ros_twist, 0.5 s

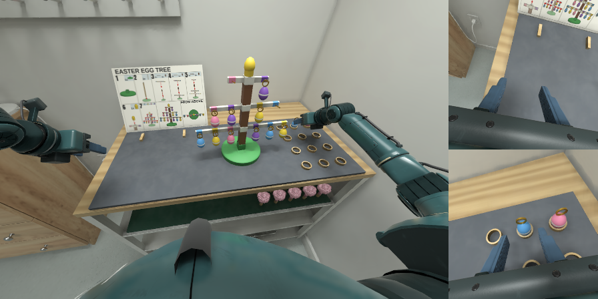R 655 -464 937, 75 0 -66, 0 -100 0, 50. L 478 339 1026, 57 0 -82, -1 -100 0, 56. Base. Camera 110 -12 1341, 71 -10 -70, -14 -99 0

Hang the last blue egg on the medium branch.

right_twist: {linear: {x: 0.071, y: -0.001, z: -0.061}, angular: {x: 0.00, y: 0.00, z: -0.03}}
right_gripper: {position: 0.050}
left_twist: {linear: {x: 0.000, y: 0.000, z: 0.000}, angular: {x: 0.00, y: 0.00, z: 0.00}}
left_gripper: {position: 0.056}
cmd_vel: {linear: {x: 0.000, y: 0.000}, angular: {z: 0.000}}
